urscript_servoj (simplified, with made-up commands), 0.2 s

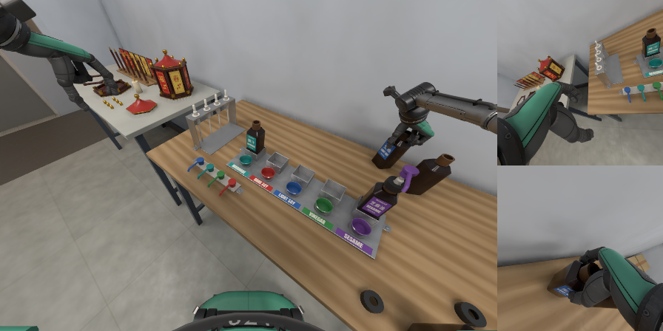R joints 97 46 -112 45 67 -72 90, 609 -564 112, 0 0 -100, 13 -99 0, 52, tips 15 13 124, 23 81 125, 6 80 125, -10 40 60, -21 39 54. L joints 101 76 -72 98 87 -76 11, 525 366 333, 0 1 -100, -98 21 0, 67, tips 15 -6 125, 24 -87 125, 6 -88 125, -10 -40 66, -21 -39 60. Torso joints 264. Base. Head 0 41. Camera 128 0 517, 68 0 -74, 0 -100 0
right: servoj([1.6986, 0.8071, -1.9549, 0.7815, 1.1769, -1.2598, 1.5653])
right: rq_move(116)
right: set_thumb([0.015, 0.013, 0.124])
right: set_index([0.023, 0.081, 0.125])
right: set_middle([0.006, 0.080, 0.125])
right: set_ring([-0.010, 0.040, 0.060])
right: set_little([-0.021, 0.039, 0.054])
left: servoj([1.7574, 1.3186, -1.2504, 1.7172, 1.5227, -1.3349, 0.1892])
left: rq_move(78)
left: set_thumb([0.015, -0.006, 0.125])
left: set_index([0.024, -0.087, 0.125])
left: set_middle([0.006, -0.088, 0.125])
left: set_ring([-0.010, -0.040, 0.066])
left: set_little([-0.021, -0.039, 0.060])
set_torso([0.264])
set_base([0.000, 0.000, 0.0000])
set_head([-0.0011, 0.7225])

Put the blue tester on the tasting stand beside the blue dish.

right: servoj([1.7182, 0.8216, -1.9532, 0.8095, 1.1691, -1.2782, 1.5683])
right: rq_move(155)
right: set_thumb([0.016, 0.036, 0.120])
right: set_index([0.022, 0.068, 0.124])
right: set_middle([0.006, 0.067, 0.122])
right: set_ring([-0.010, 0.040, 0.059])
right: set_little([-0.021, 0.040, 0.052])
left: servoj([1.7572, 1.3207, -1.2501, 1.7185, 1.5236, -1.3344, 0.1886])
left: rq_move(79)
left: set_little([-0.021, -0.039, 0.059])
set_base([0.000, 0.000, 0.0001])
